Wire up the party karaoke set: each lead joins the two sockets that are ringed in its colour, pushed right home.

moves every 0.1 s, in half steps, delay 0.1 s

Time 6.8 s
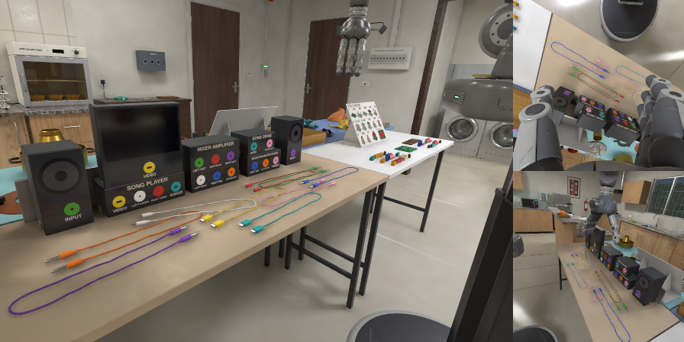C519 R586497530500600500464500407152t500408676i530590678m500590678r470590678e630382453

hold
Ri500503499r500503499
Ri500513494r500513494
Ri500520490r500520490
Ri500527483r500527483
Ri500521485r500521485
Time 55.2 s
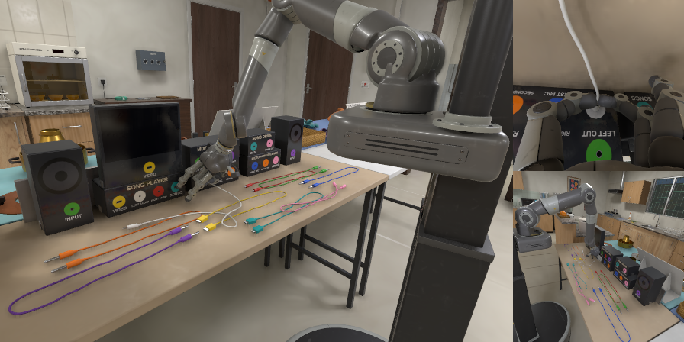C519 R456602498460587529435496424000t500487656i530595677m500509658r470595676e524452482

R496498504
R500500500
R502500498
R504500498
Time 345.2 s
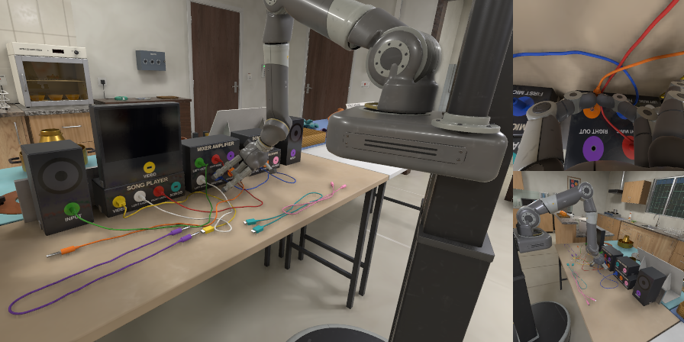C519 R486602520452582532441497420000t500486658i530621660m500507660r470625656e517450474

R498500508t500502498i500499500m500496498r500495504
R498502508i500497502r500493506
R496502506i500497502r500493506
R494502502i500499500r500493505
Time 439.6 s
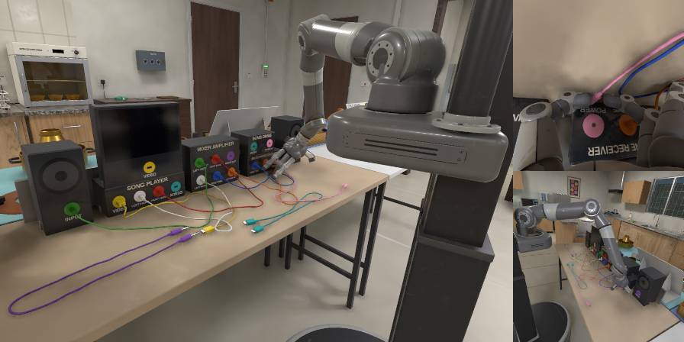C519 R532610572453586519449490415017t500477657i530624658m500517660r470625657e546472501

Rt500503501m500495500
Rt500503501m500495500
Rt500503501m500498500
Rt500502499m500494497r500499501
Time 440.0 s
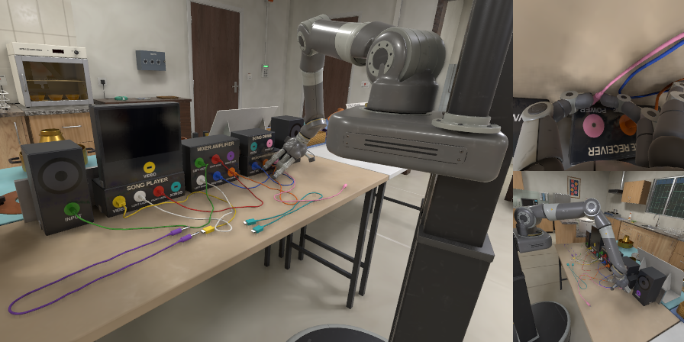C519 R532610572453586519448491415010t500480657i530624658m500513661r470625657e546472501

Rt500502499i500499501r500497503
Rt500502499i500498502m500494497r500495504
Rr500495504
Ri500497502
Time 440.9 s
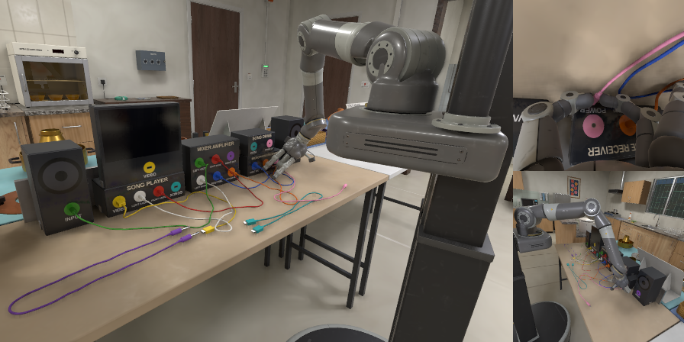C519 R532610572453586519448490415008t500480657i530624658m500512660r470618662e546472501

R506480494502498500500t500503500i500495504m500495498
R511468487500494500500t500503499i500495504m500495498r500499500
R517466477498490502500t500504499i500496504m500495498r500498501
R520466469496486502500t500505498i500495504m500494497r500497502
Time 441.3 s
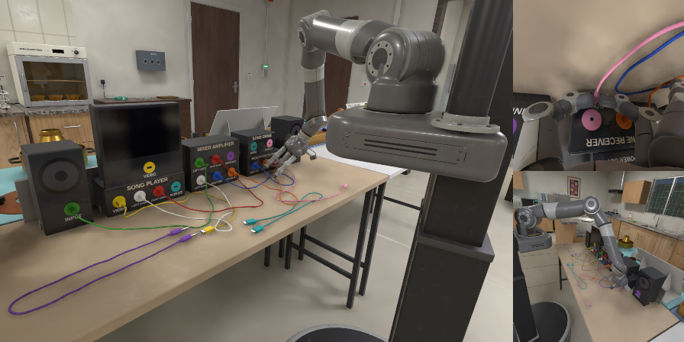C519 R533606570452586518450490414005t500481657i530619662m500509659r470617663e546468500

R524476459496480500500i500495504m500493497r500496503
R523484453498474498500t500506498i500498501m500492496r500495504
R523494447498470496500t500507497i500498502m500491495r500495503
R523498445498468494500i500498501m500489495
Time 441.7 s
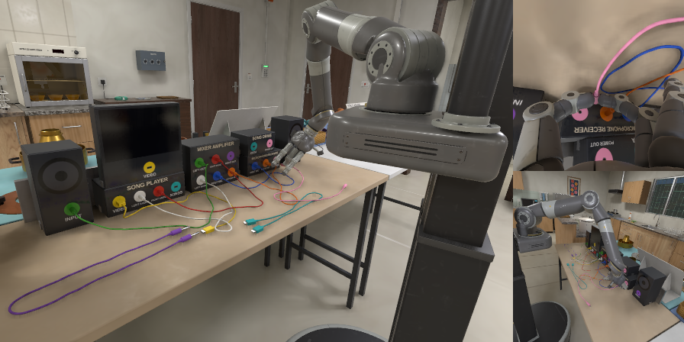C519 R538600561450586509463489408004t500482658i530614666m500509660r470613666e548463499

R521500445500468494500t500508496i500498501m500488494r500499501
R521500447500470494500i500502498m500487493
R518500457500476496500t500509496i500507495m500486492r500501500
R510500471500484498500t500510495m500486491
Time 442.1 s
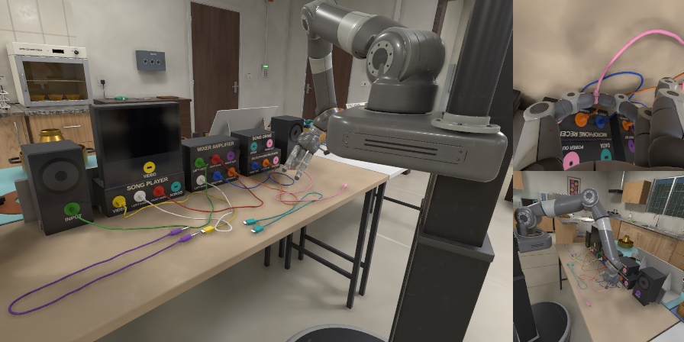C519 R543600548454589497486490402004t500482658i530609670m500509661r470611668e547460497

R505500482498490498500m500485491
Rt500511494i500502498m500484490r500499500
Ri500498501r500497502
Rt500511493i500496503m500483489r500494504
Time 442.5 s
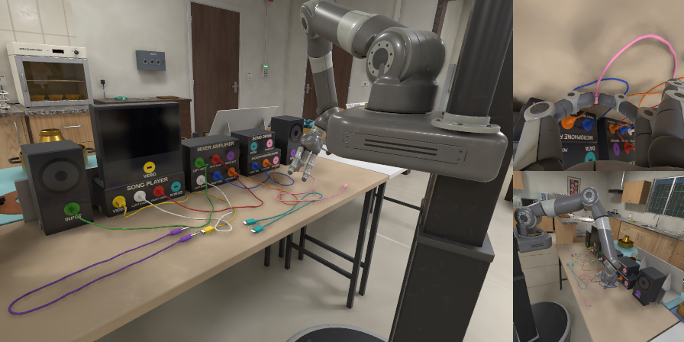C519 R545600544455589493494489401004t500482659i530616665m500509661r470611668e546459497

Rt500512493i500492505r500492505
Ri500492505
Ri500493504r500495503
R500504494500502498500i500492504r500496502
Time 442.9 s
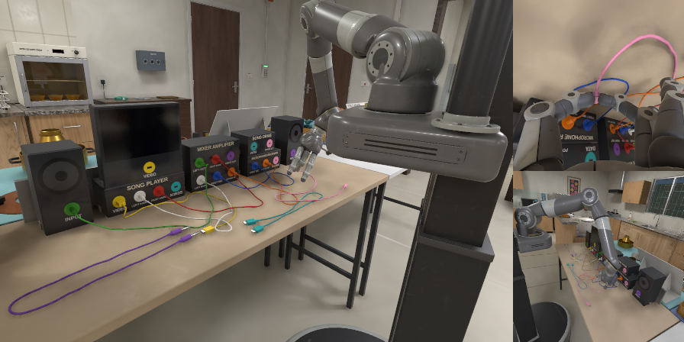C519 R545600544455589493494489401004t500482659i530608670m500509661r470603673e546460497

R499508486500504494500i500492504
R497514474497506490500i500493504r500497501
R494520464495508486500i500493503r500497501
R494524466495508486500
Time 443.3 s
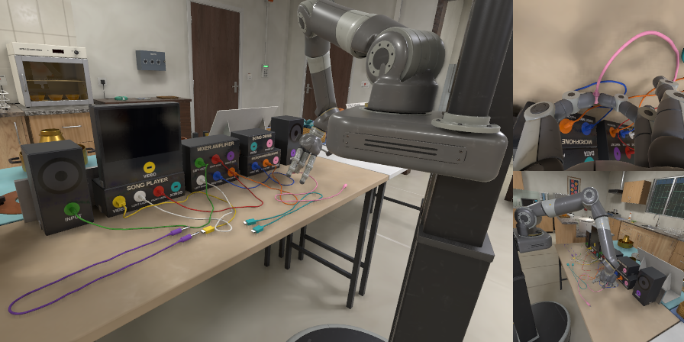C519 R545601542458590494492489401004t500482659i530600674m500509661r470599675e543459495

R497524476496506492500r500497501
R499520488498504496500
R500514496
R500508498
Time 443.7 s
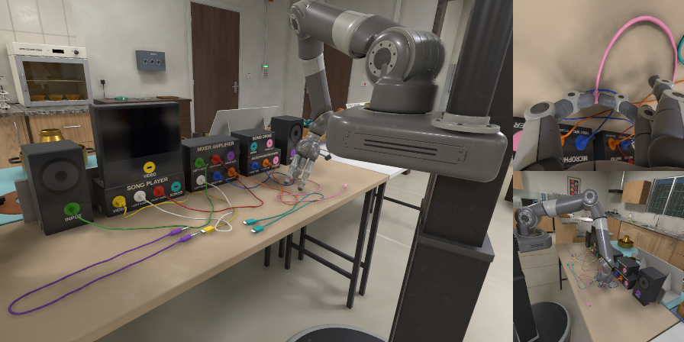C519 R544607535464593493485487402004t500482659i530594676m500509661r470595676e538461494

Rt500513492m500481487
Rt500507496m500490494
Rt500500501m500499500
Rt500498500m500501500
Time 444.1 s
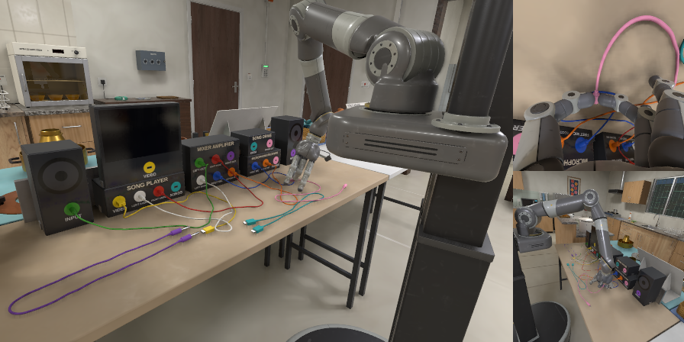C519 R544608535465593493485486402004t500482659i530594676m500509661r470595676e538461494

Rt500497500m500503500
Rt500495500m500505500
Rt500494500i500509496m500510500r500509496
R500502500t500498499i500515492r500517491
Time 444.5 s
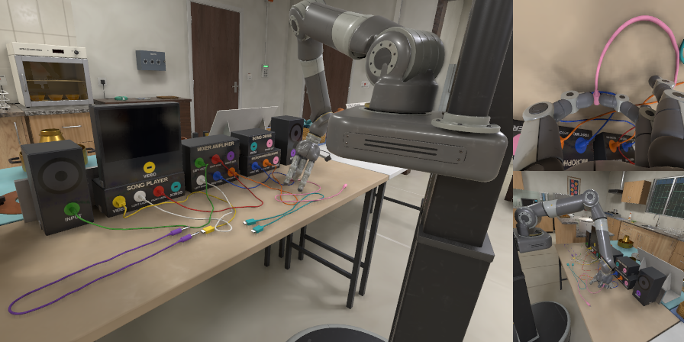C519 R544608535465593492485486402009t500479659i530594676m500511661r470595676e538461494

Rt500501499i500520488r500517490
Ri500518488m500502499r500516489
Ri500513491r500514490
Ri500509493r500511492
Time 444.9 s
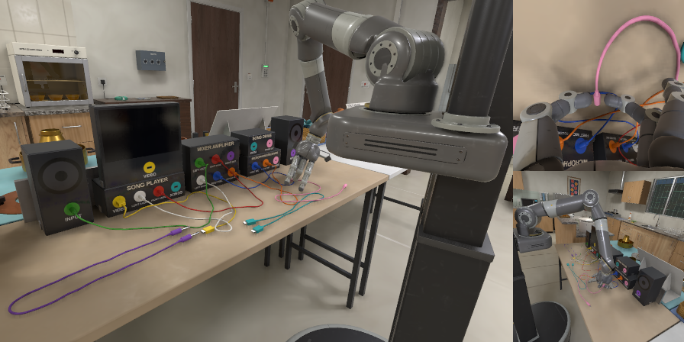C519 R544608535465593493485487402018t500478658i530614665m500519660r470613666e538462494

Ri500506495r500506495
R502500500
R506502500502500498500
R510504499504500498500
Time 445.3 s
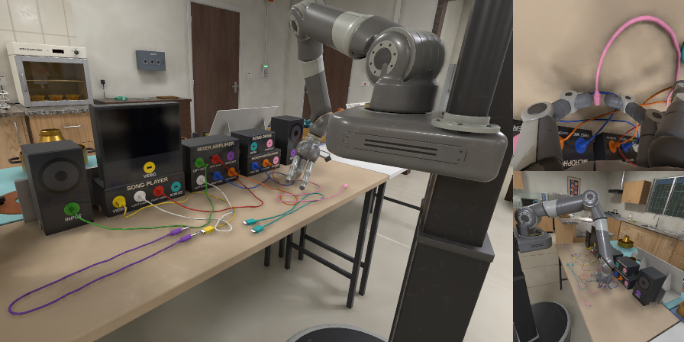C519 R544608535465593493485487402018t500478658i530624658m500519660r470624658e538462494

R510504497504498498500
R510506499504498498500
R506508500506500498500
hold
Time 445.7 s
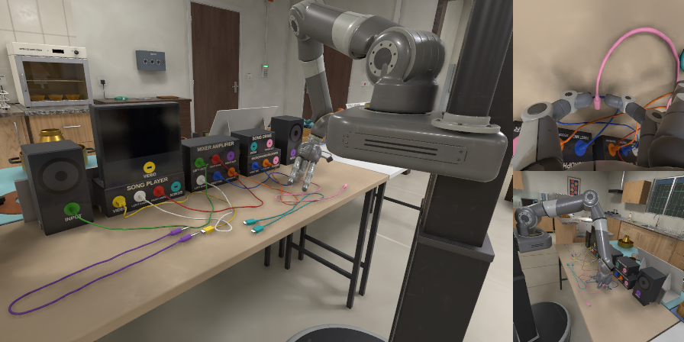C519 R546609535466594495486490402018t500478658i530624657m500519660r470624657e538462494

R500502498
hold
hold
R500504500502486504500
R500506500502476508500t500504500m500496500
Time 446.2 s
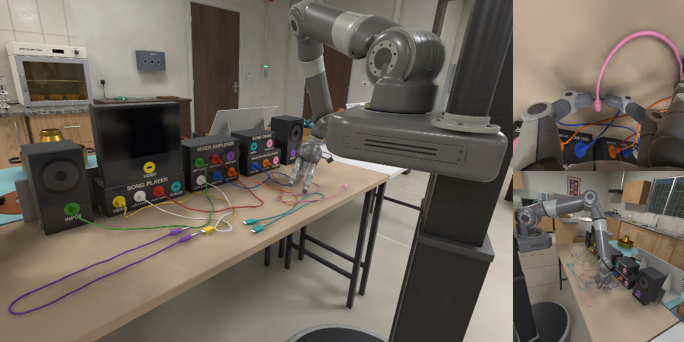C519 R547610535467594497485492401017t500479658i530624657m500519660r470624657e538461494

R500504500502484506500
Rt500503501m500495500
Rt500503501m500495500
Rt500503501m500495500
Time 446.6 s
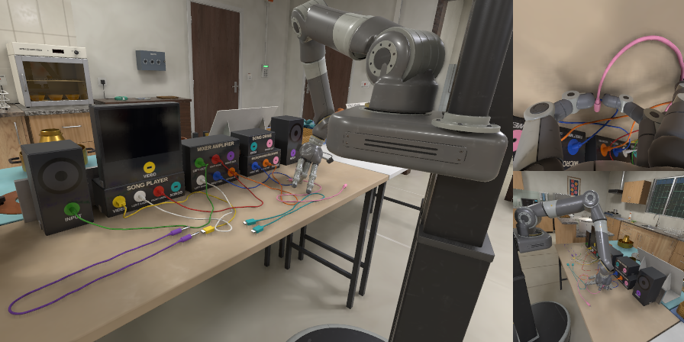C519 R547610535464593495496493400010t500482657i530625656m500516660r470624657e540463495

Rt500503501m500495501
Rt500503500m500495500
Rt500499500m500499499
Rt500507496i500496504m500487492r500497502
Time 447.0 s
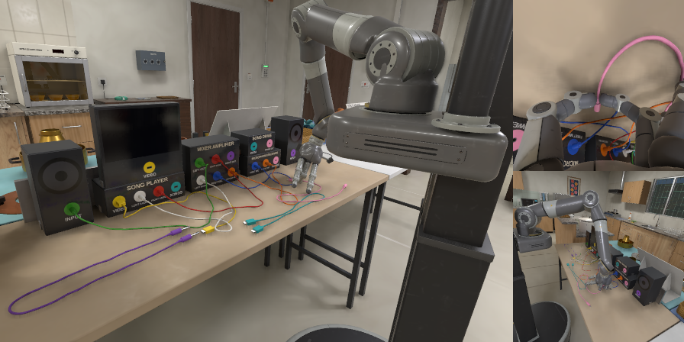C519 R547610535464593495496493400002t500485658i530625656m500511661r470624657e540463495

Rt500515490i500493506m500475482r500494505
Rt500521486m500468474r500492506
Ri500493506m500469476r500492506
Rt500520487i500493506r500492506
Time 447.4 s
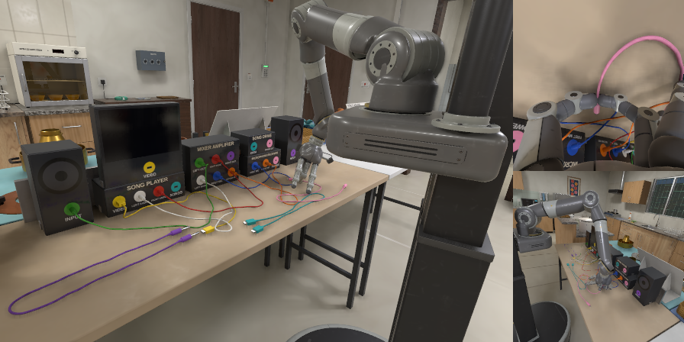C519 R547610535464593494497493400000t500487656i530624658m500508659r470619662e540463495

Ri500493506r500492505
Rm500469476r500492505
R498500502502500502500t500520487i500493506r500492505
R498494502498500502500r500492505
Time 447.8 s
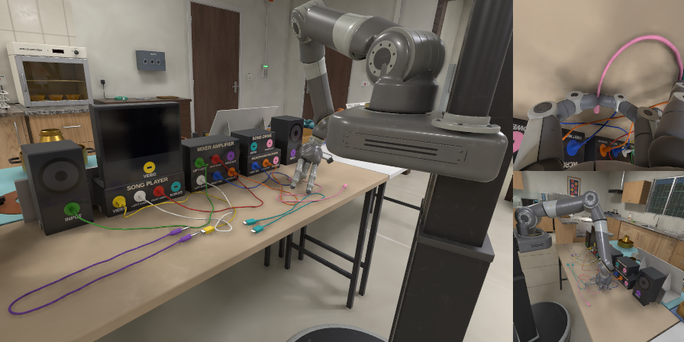C519 R547610535464593494497492400000t500487656i530623658m500508659r470609669e540463496

R498484504496502500500i500492506r500492505
R501472510496510500500i500492506m500468475r500491504
R501462516494520500500t500517489i500492506m500472479r500493504
R501462524496528500500t500514492i500492505m500476484r500493503
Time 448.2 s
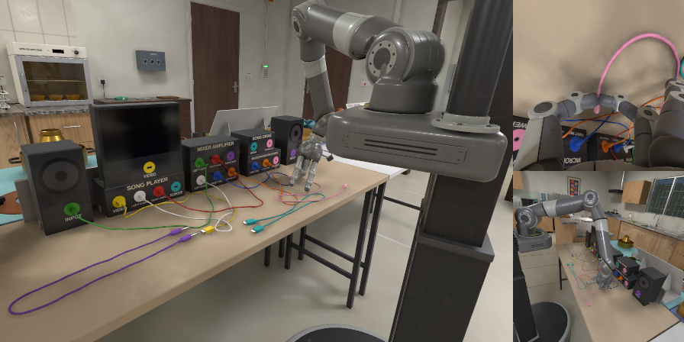C519 R547608536464593492495489401000t500488657i530616665m500508659r470600674e540461495

R500468532498532500500i500492505
R500476536498536500500t500517489i500493504m500473480r500498501
R498482540498536500500t500519487i500492504m500470477r500501500
R496490542498534500500t500521486m500468474r500501499
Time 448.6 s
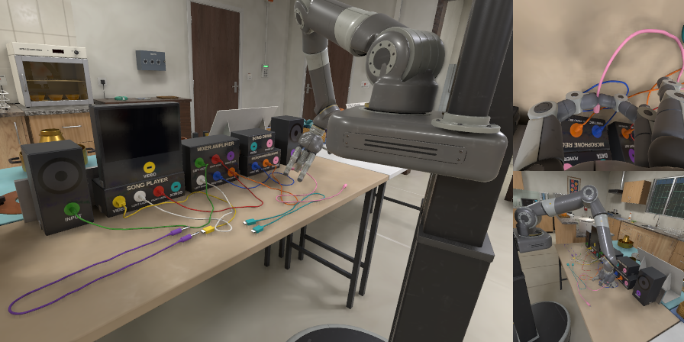C519 R547600542463593497473486405000t500487657i530606671m500508660r470593677e542456494

R494498542498534498500i500494503r500501499
R493502545498536498500i500495502
R489504545498534498500i500495502m500467474
R482510543500528496500
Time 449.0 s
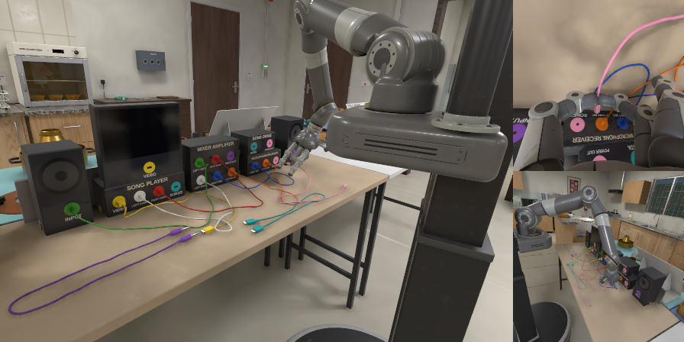C519 R546599553464593507445485418000t500488657i530597675m500508660r470594676e541457494

R478516539504522496500
R482514527504512496500
R489508517504504498500
R494504506t500519487m500469476
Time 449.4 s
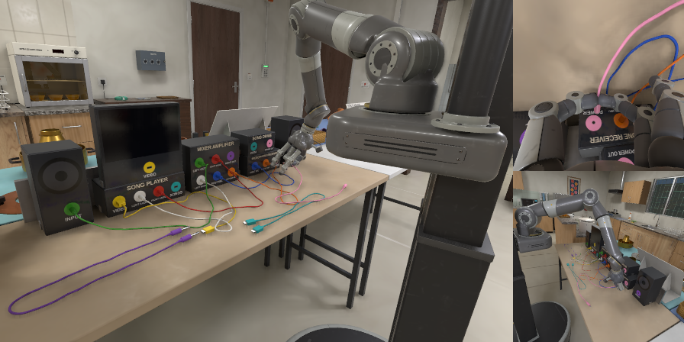C519 R542601561468594513432487428000t500488657i530595676m500508660r470594676e538461494

Rt500516489i500496502m500473480r500496502
R500500498500500500500t500513492i500492503m500477485r500492503
R500500500t500510494i500494502m500482489r500494502
Ri500499500m500483489r500499500
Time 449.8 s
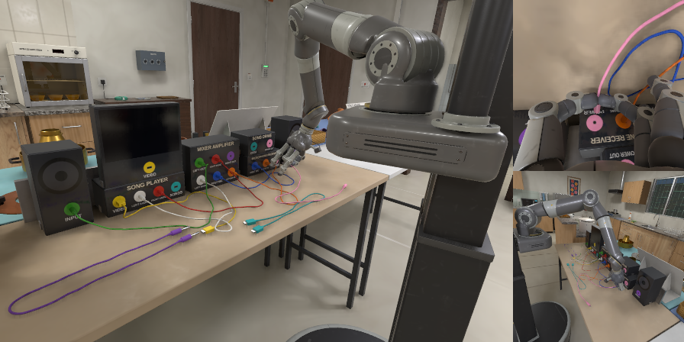C519 R541602562468594514431488428000t500488657i530591678m500508660r470591678e537461494

Rt500510494i500504499r500504499
hold
Ri500504499r500504499
hold
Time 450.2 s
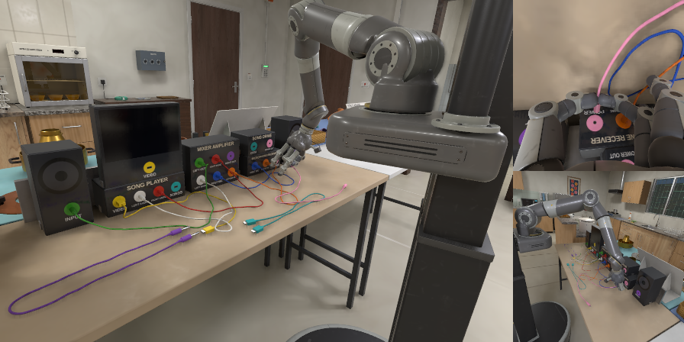C519 R541602562468594514431488428000t500487658i530593677m500509661r470592677e537462494

R496498504
R490498509
R487498515
R483498519
R481498521502498500500
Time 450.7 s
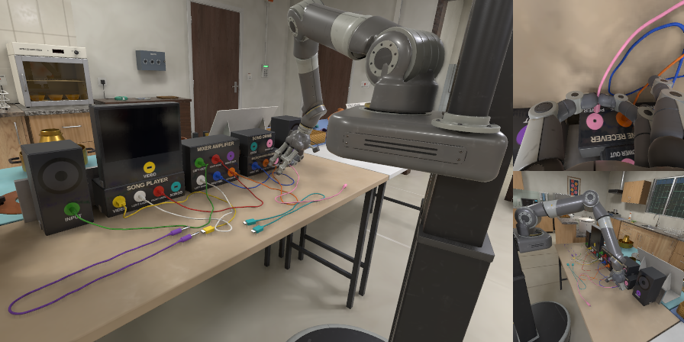C519 R539602564468594514431488428000t500487658i530594677m500509661r470594677e537462494

R481498521
R487498517
R493500510
R494500506
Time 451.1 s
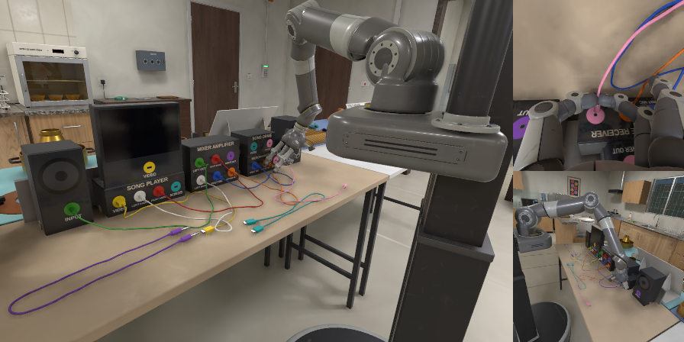C519 R535601568468594514432488428000t500487658i530594677m500509661r470594677e536465494

R496498504
R496498502
R496498502
R496500504
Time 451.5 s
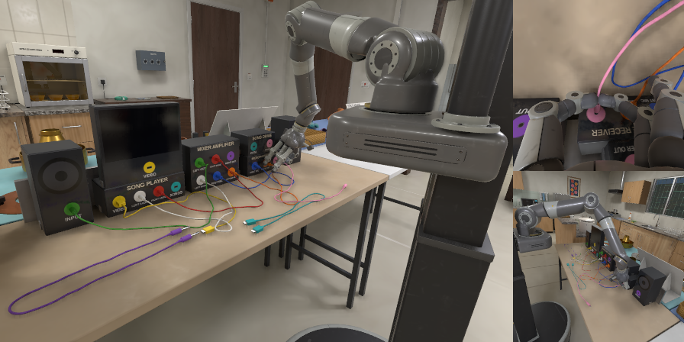C519 R534601569468594514432488428000t500487658i530594677m500509661r470594677e535465494

hold
R496500504t500512492i500501499m500479486r500501499
Rt500514491m500476483
R494498504t500516489m500473480
